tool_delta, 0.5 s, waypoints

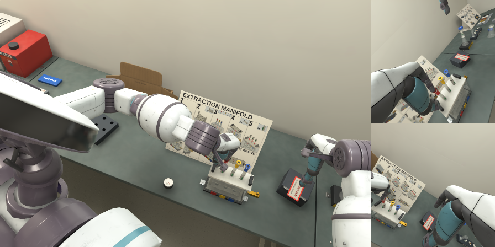R 438 646 414, 0 100 0, 34 0 94, 59, tips 22 3 153, 21 113 155, 9 54 93. L 229 808 526, 5 100 5, -76 7 -64, 12, tips 22 -34 153, 23 -79 154, 9 -54 92. Camera 1063, 8 76 65, 99 -11 0

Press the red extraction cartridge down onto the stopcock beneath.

R499501500500500500499t500500500i500500500m500500500 L500499499498500500502t500501500i499495501m500500500
